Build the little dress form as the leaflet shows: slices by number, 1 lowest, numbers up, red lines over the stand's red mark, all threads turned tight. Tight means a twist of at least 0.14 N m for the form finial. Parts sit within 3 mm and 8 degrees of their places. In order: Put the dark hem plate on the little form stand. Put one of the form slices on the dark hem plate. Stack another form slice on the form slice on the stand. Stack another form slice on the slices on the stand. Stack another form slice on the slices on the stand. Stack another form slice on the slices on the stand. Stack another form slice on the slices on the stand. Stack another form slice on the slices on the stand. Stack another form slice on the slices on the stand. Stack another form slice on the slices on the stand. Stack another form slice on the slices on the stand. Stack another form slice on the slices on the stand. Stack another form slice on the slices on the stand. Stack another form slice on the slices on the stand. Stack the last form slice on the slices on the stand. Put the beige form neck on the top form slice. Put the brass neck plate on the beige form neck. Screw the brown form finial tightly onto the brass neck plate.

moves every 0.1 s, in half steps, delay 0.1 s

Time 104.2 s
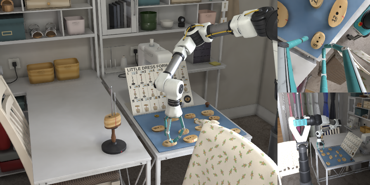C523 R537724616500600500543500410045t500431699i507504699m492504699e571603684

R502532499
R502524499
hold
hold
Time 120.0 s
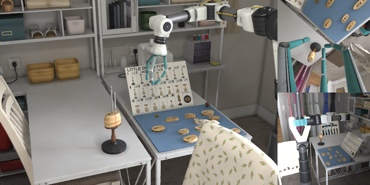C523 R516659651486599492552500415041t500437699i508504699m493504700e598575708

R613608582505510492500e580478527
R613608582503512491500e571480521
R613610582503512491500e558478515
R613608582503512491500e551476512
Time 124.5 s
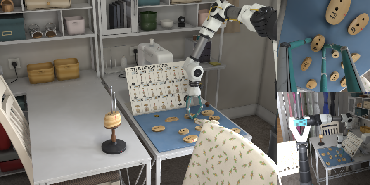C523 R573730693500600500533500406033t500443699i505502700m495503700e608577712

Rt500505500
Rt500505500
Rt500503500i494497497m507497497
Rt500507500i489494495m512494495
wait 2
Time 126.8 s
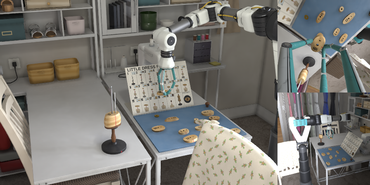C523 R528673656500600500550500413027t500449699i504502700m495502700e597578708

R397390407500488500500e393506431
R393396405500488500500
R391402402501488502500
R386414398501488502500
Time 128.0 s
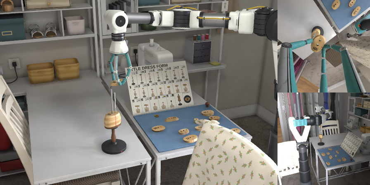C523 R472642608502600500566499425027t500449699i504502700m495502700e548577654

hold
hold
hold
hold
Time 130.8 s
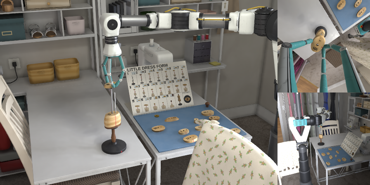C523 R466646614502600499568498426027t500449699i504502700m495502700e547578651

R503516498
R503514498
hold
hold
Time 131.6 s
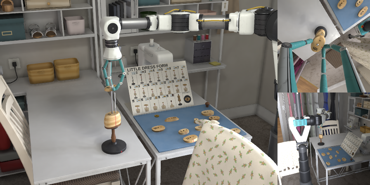C523 R466650614502600499568498426027t500449699i504502700m495502700e547580651

R503512498
R503528498
R503540498
R504544499
R504554499
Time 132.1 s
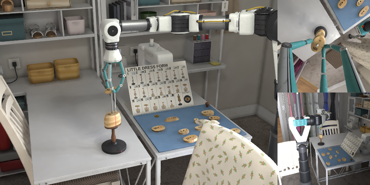C523 R466654614502600499568498426027t500449699i504502700m495502700e547581651

R504570499
R504586499
R503592498
R503594498
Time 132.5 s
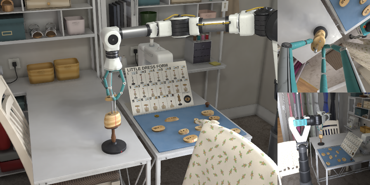C523 R466662614502600499568498426027t500449699i504502700m495502700e547586650

R503588498
R504570499
R504548499
R504524499
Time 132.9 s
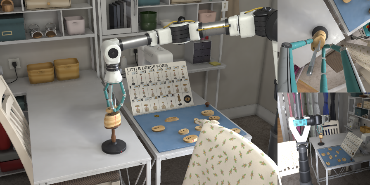C523 R466679614502600499568498426027t500449699i504502700m495502700e547593647

hold
hold
hold
hold
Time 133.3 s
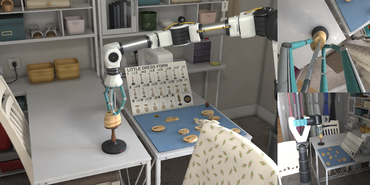C523 R466683614502600499568498426027t500449699i504502700m495502700e547594647

Rt500493500i502502500m498502500
hold
Rt500493500
Ri502501499m499501499
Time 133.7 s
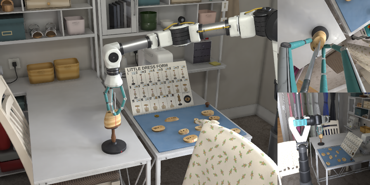C523 R466683614502600499568498426032t500446699i505502700m494503700e547594647

Rt500499500
hold
Rt500501500
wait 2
R505480497
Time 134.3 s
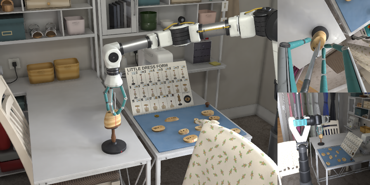C523 R466683614502600499568498426037t500442699i507504699m492504699e547594647

R507456496
R507416496
R506382498501500502500
R506354498
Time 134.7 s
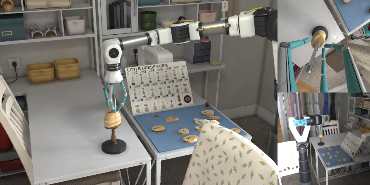C523 R466675613501600499568498426037t500442699i507504699m492504699e547592649

R506340498503500501500
R510344501503500501500
R517360504503502501500
R545394514
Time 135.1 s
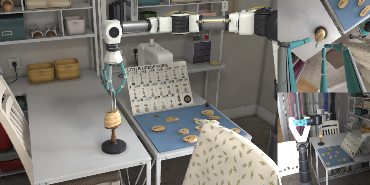C523 R467651613500600500568500426037t500442699i507504699m492504699e547582652

R577426526500506500500
R614458540e552490614
R643482550499506498500
R657510555499506498500
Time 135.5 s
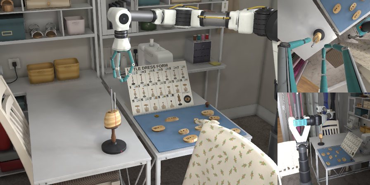C523 R478640618499600501566501425037t500442699i507504699m492504699e552577664

R662536555499508498500
R655566552501508497500
R645588547501508497500
R633608543499506496500
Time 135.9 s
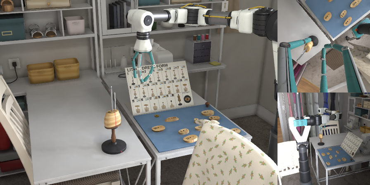C523 R500644626499600500563501422037t500442699i507504699m492504699e566578685

R623620539498506497500
R616630539498506497500
R612632537499506498500
R609634536499506498500
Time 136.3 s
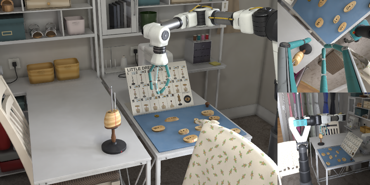C523 R522666634500600500560500420037t500442699i507504699m492504699e580581697

R608634535500506500500
R607634536500508500500
R607634536
R607634536498506501500
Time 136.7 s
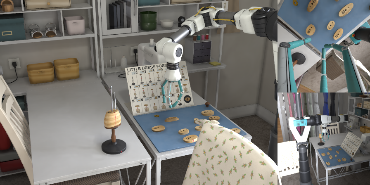C523 R539688640500600501557501418037t500442699i507504699m492504699e589583703

R605634537498506501500
R594632532498506501500
R578624525500506500500e494520494
R554602517
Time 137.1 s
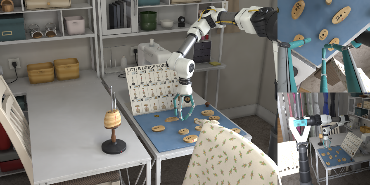C523 R553707645500600500554500416037t500442699i507504699m492504699e594584706

R532574508500504500500
R517544504
hold
hold
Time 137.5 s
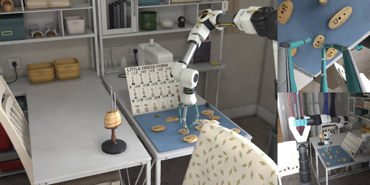C523 R559722647500600500552500415037t500442699i507504699m492504699e591588704

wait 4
R501498497
hold
hold
hold
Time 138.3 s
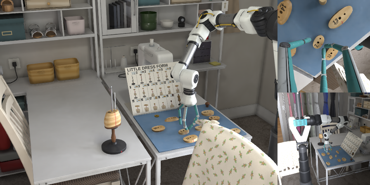C523 R559722647500600500552500415037t500442699i507504699m492504699e591589704

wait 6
R501508497
R501520497500498500500
R499532496
R502538496
R502534496
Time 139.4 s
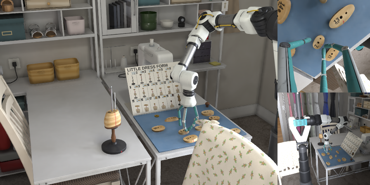C523 R559725647500600500553500415037t500442699i507504699m492504699e590590703

R503524498
hold
hold
hold
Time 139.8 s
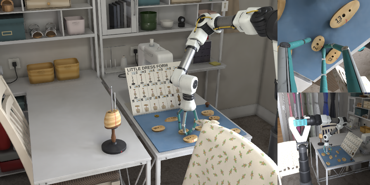C523 R559730646500600500553500415037t500442699i507504699m492504699e588593701

hold
Rt500506500i496498500m504498500
hold
Rt500506500
Rt500506500i497498500m504498500
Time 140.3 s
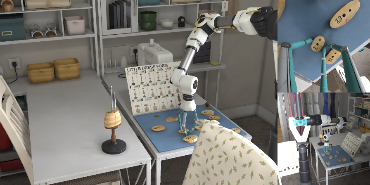C523 R559730647500600500553500415030t500447699i505503700m494503700e588593701

Rt500505501i497499500
Rt500500501
Rt500504500i493497497m506497497
Rt500508499i490495495m510495495
hold
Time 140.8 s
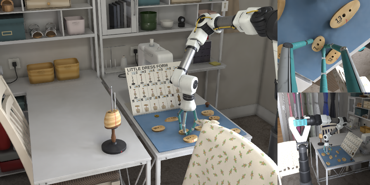C523 R559730647500600500553500415026t500451700i505502700m495502700e588593701

Rt500508499i490495496m510495496
hold
hold
R503480498
R501458497
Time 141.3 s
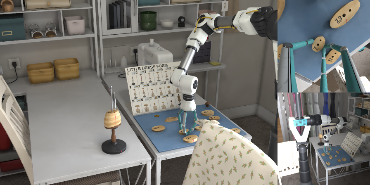C523 R559730647500600500553500415025t500453699i505502700m496502700e588593701

R490422495500498500500
R475394488
R450374475500496500500
R428364463500494500500
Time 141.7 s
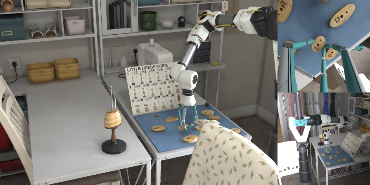C523 R557721646500600500553500415025t500453699i505502700m496502700e591589703

R411360455500494500500
R403360453502494499500
R403360453502494499500
R403360453502494499500
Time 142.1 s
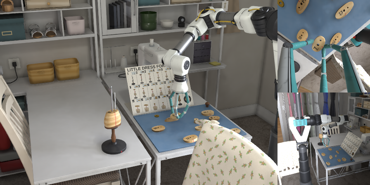C523 R544699640500600500556500417025t500453699i505502700m496502700e590584704

R403358453500492500500e453484471
R403358453e446482464
R403358453500494500500e443486461
R402360452500494500500e438490452
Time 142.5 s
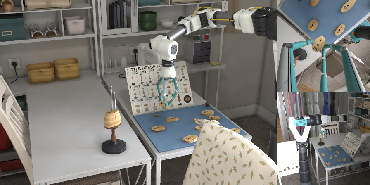C523 R528677633500600500559500419025t500453699i505502700m496502700e583583699

R396366451500492500500e427484440
R389374446e420480428
R379390443501494502500e412480412
R369406437501494502500
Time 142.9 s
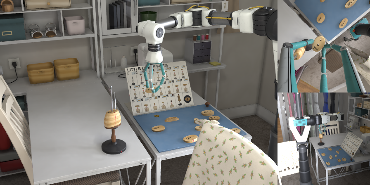C523 R511656625501600500562499421025t500453699i505502700m496502700e572580690

R359426434501492502500
R354448430501492502500
R358470432
R369484437501494502500
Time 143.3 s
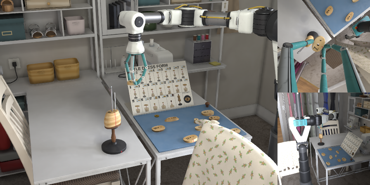C523 R489643616501600500565499424025t500453699i505502700m496502700e557578672

R396494451
R427498464
R461500480501498504500
R483500492
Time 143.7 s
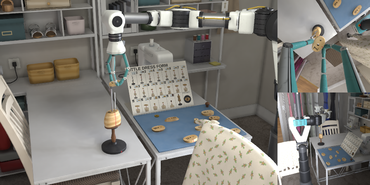C523 R470641607502600500567498425025t500453699i504502700m496502700e547576651

hold
hold
hold
hold
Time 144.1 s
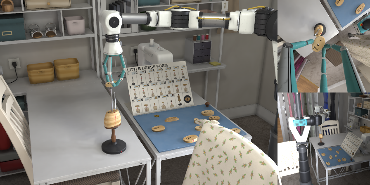C523 R467642606500600500567500426025t500453699i505502700m496502700e546575648

hold
hold
hold
hold
R506496498
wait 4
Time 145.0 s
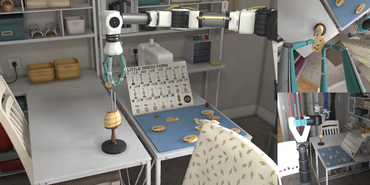C523 R467642606500600500567500426025t500453699i505502700m496502700e546575649

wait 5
R500498514t500508499i488494495m511494495
R495502529t500509499m512493494
R492508543i487493494
R493512545
R496516534m513493495
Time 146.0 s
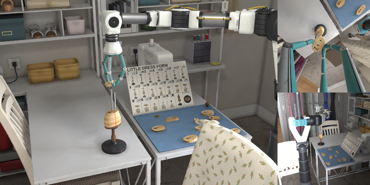C523 R466642608500600500567500426025t500453699i504502700m496502699e546576650

R500518519
R502518506501500502500
R503516501
R503514498
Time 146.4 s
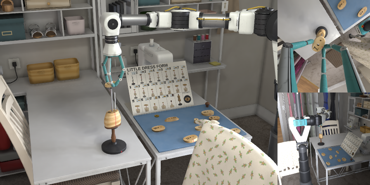C523 R465646614500600500567500426025t500453699i504502700m496502700e547577652

R504514499
R504514499
R504514499
hold
